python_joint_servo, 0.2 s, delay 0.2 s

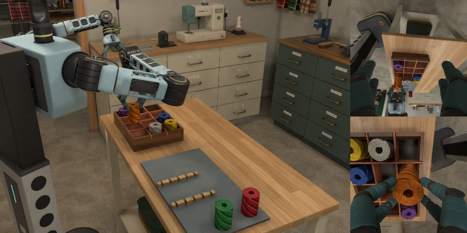R joints 69 38 -74 125 -102 101 106, 355 -87 158, -1 0 -100, -92 39 1, 38, tips 19 -27 130, 19 27 131, -19 28 131, -19 -27 131. L joints 89 49 -79 71 -65 95 8, 533 236 250, -14 -46 -88, 95 -30 0, 112, tips 19 66 131, 19 -66 131, -19 -66 131, -19 66 131. Torso joints 732. Base. Camera -504 -1116 748, 66 61 -44, 67 -74 0
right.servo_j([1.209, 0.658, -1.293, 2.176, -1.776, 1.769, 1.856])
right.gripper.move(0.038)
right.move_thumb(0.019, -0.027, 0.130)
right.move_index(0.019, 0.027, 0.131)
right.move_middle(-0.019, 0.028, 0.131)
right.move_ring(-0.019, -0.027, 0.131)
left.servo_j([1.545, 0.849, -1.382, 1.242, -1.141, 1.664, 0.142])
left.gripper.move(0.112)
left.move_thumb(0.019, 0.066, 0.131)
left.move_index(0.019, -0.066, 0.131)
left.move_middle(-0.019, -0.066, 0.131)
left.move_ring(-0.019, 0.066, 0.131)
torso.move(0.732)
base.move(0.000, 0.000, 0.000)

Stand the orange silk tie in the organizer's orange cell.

right.servo_j([1.191, 0.667, -1.310, 2.173, -1.803, 1.749, 1.844])
right.gripper.move(0.023)
right.move_thumb(0.019, -0.017, 0.128)
right.move_index(0.019, 0.013, 0.127)
right.move_middle(-0.019, 0.012, 0.127)
right.move_ring(-0.019, -0.012, 0.127)
